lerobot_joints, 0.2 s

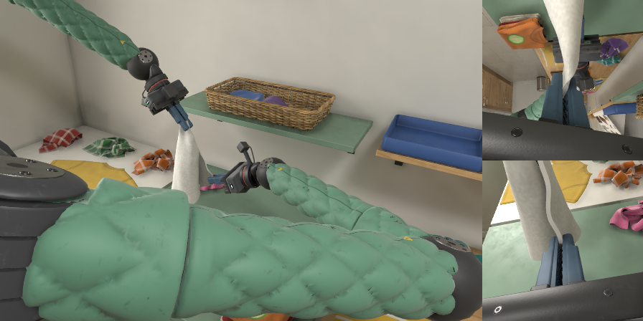R joints 65 47 -85 104 -47 34 -74, 736 -25 1008, 1 92 -38, 100 1 4, 3. L joints 127 36 -138 115 -20 26 -89, 704 40 1179, 0 -69 -72, 95 -23 22, 3. Torso joints 797. Base. Camera -31 -546 1558, 77 43 -46, 50 -87 3
{"right_j1.pos": 65.2, "right_j2.pos": 47.0, "right_j3.pos": -84.9, "right_j4.pos": 103.7, "right_j5.pos": -47.4, "right_j6.pos": 33.6, "right_j7.pos": -74.1, "right_grip.pos": 3, "left_j1.pos": 126.6, "left_j2.pos": 36.0, "left_j3.pos": -138.5, "left_j4.pos": 114.9, "left_j5.pos": -20.1, "left_j6.pos": 25.9, "left_j7.pos": -88.5, "left_grip.pos": 3, "t1.pos": 796.7, "forward.pos": 0.0, "left.pos": 0.0, "turn_left.pos": 0.0}

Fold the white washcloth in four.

{"right_j1.pos": 68.6, "right_j2.pos": 47.4, "right_j3.pos": -88.1, "right_j4.pos": 105.0, "right_j5.pos": -51.0, "right_j6.pos": 33.2, "right_j7.pos": -70.6, "right_grip.pos": 0, "left_j1.pos": 126.4, "left_j2.pos": 36.6, "left_j3.pos": -137.2, "left_j4.pos": 115.5, "left_j5.pos": -28.1, "left_j6.pos": 27.4, "left_j7.pos": -88.0, "left_grip.pos": 0, "t1.pos": 795.8, "forward.pos": 0.0, "left.pos": -0.1, "turn_left.pos": 0.0}
